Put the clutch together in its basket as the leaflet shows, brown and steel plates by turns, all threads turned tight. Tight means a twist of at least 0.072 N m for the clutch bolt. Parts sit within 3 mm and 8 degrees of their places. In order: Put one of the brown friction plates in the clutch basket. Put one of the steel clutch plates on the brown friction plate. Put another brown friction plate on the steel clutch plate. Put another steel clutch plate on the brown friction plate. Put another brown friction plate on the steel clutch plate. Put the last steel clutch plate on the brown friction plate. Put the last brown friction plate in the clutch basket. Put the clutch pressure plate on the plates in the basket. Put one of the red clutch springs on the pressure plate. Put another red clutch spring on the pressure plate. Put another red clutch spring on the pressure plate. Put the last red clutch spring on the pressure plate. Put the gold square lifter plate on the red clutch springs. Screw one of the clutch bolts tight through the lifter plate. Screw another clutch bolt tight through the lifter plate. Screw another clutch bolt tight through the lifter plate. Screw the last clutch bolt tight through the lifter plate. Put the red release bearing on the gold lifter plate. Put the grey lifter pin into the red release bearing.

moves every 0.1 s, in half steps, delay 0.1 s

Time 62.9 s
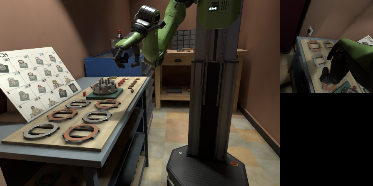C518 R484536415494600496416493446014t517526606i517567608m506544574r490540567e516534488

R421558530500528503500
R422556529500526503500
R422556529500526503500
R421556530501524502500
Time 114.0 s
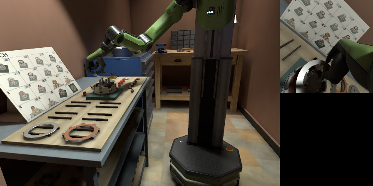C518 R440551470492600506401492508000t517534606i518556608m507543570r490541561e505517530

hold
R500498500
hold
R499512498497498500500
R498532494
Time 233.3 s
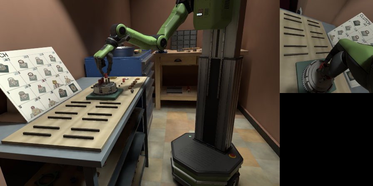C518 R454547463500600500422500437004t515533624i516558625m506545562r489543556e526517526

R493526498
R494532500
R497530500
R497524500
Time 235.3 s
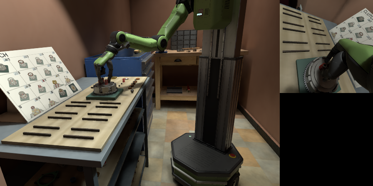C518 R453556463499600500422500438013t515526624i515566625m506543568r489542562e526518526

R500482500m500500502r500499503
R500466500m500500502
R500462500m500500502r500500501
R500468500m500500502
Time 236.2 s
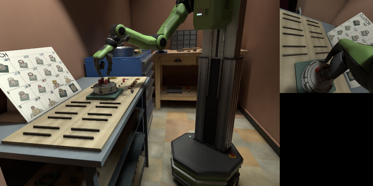C518 R453548463500600500422500438013t515527624i515566625m507543574r490540566e525516525

R512500555500510500500
R518502579500516500500
R519502594500522500500
R521504603502524499500
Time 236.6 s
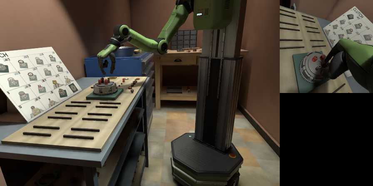C518 R456548475499600500416499445013t515527624i515566625m507543574r490540566e528523533

R521506603502526499500
R523510601500528500500
R523516601500530500500
R520520601502530499500
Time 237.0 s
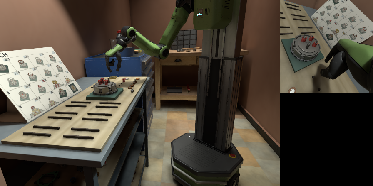C518 R461550497499600499407499463013t515527624i515566625m507543574r490540566e533532549

R519522599502530499500
R519524599502532499500
R522526600502534499500
R522528597500534500500
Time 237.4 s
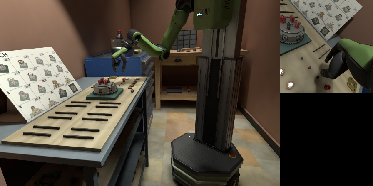C518 R466554519500600500401499486013t515527624i515566625m507543574r490540566e537536569

R518532589501530502500
R512536561502518499500
R505538530502508499500
R501524510
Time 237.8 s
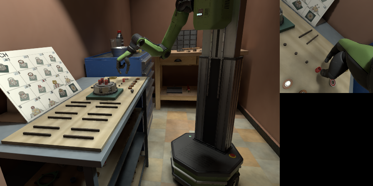C518 R469563535500600500400500504013t515527624i515566625m507543574r490540566e542536587

R500508503500500500500
hold
hold
R496518495500496500500
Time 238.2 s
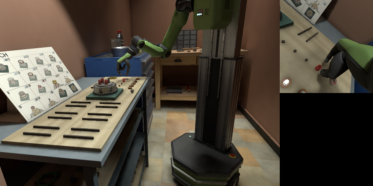C518 R469564536500600500400500505013t515527624i515566625m507543574r490540566e543536588

R494536492500492500500
R495540494500492500500
R499530498500494500500
R500516500
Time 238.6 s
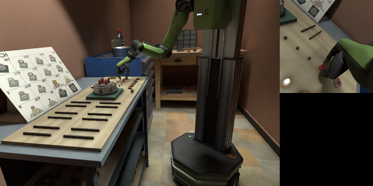C518 R468571535500600500400500500013t515527624i515566625m507543574r490540566e544537587

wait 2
Rt500503500i500497500
Rt500504500i500496500
Ri500496500
Rt500503500i500496500
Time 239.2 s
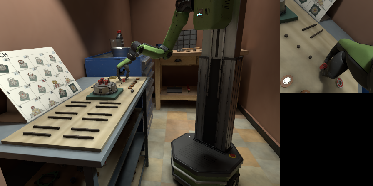C518 R468572535500600500400500499009t515529624i515564625m507543574r490540566e545537587

Rt500503500i500496500
Rt500503500i500496500
Rt500499500i500499500
Rt501504499i501496499r500500499
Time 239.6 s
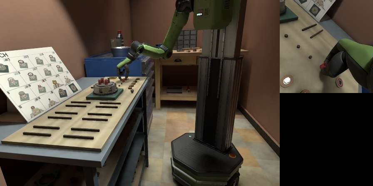C518 R468572535500600500400500499005t515532624i515561626m507543574r490540566e545537587

Rt501508497i502492497m500500497r500500497
Rt501511497i502490497
Rm500500497r500500497
Ri501490497m500500497r500500497
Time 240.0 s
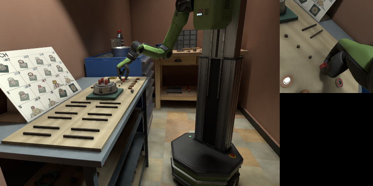C518 R468572535500600500400500499003t516533624i516559625m507543571r490540563e545537587

R502498499m500500497
R500484497m500500497r500500497
R498468488501498502500t500510497m500500497
R493454461501490502500m500500497r500501497
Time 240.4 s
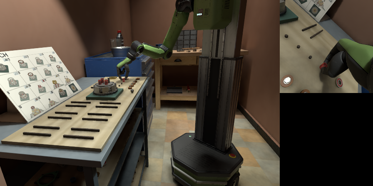C518 R468571534500600500400500499003t516533624i516559625m507543568r490540560e544537587

R488450434500482500500
R484448416500478500500t501510497m500501497r500501498
R482450411502474499500
R483452409502474499500
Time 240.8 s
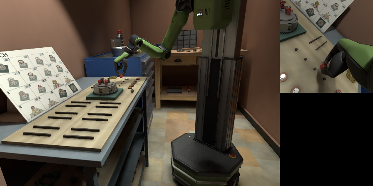C518 R466560522499600500401499488003t515533624i516559625m507544565r490541557e540537575

R483452409499474498500m500501499r500502499
R483452409498474501500
R484454406498472501500
R484466404500472500500
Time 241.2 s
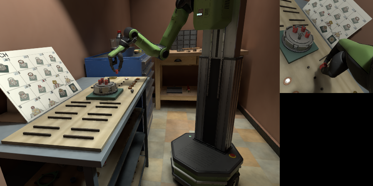C518 R462550503500600500405500468004t515533624i516559625m507545563r490543556e533534556

R481478401500474500500
R481492401498474501500
R482500405498476501500
R487512429500484500500
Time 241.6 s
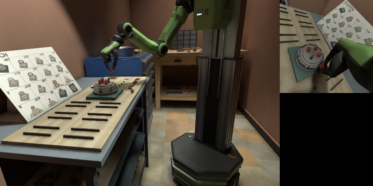C518 R457545482500600500414500449004t515533624i516559625m507545563r490544555e529526538

R494518458500490500500
R499516483
hold
hold
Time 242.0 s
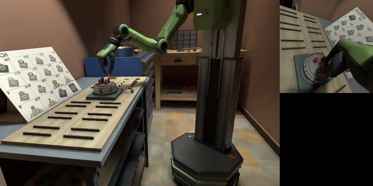C518 R455547471500600501419501442004t515533624i516559625m507545563r490544555e527522531

hold
R497510500497504500500
R496522501496508498500
R497530503496506498500
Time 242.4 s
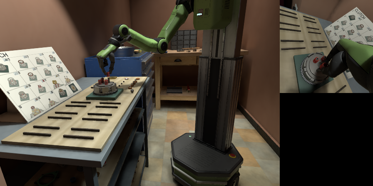C518 R455548471500600500418500443004t515533624i516559625m507545563r490544555e527522531

R498530501
R500524500
R499516498
R497510500
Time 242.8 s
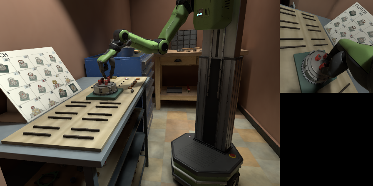C518 R455554471501600498416499445004t515533624i516558625m507545563r490544555e529523532

hold
Rt502511497
hold
Rt501508498i501494498
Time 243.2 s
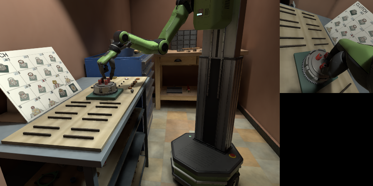C518 R455555471501600498416499445005t516532624i516558625m507545563r490544555e529524533

Rt500503499i500498499
Rt499500500i500501500
Rt500498500i500502500
R500500500t500497500i500503500
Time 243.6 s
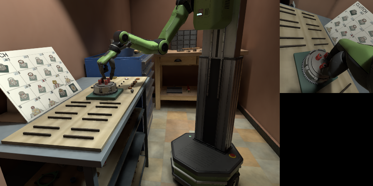C518 R455555471501600498416499445006t516531624i516559625m507545563r490544555e529524533

Rt500497500i500504500
hold
Rt499500500i499504500m500499504r500498504
Rm500498507r500497506
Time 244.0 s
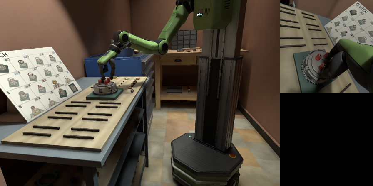C518 R455555471501600498416499445012t516528624i516563625m507545563r490544555e529524533

Rt499500500m500498507r500497507
R500498500m499500504r500499506
R500484500503498500500m499501504r500500504
R500468500503496500500
